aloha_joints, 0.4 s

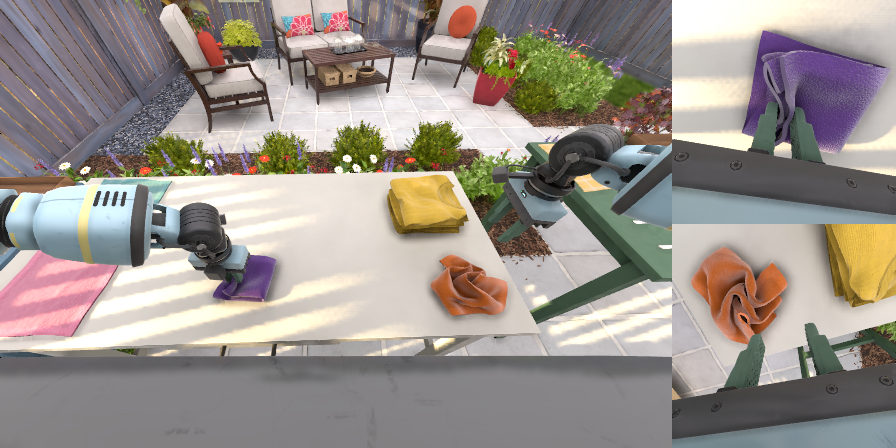R joints 108 66 -93 99 -88 81 -55, 485 -383 940, 1 9 -100, 100 -5 1, 46. L joints 114 48 -124 113 -103 62 65, 420 261 819, 0 5 -100, -5 -100 -5, 16. Torso joints 453. Base. Head 0 52. Camera 161 0 1362, 62 0 -78, 0 -100 0
[1.988, 0.833, -2.168, 1.964, -1.790, 1.090, 1.133, 0.15, 1.882, 1.150, -1.629, 1.727, -1.539, 1.412, -0.952, 0.42, 0.453, 0.000, 0.000, 0.000, -0.001, 0.899]

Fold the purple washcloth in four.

[1.988, 0.833, -2.168, 1.963, -1.790, 1.090, 1.132, 0.07, 1.882, 1.150, -1.629, 1.727, -1.539, 1.412, -0.952, 0.42, 0.453, 0.000, 0.000, 0.000, 0.001, 0.898]
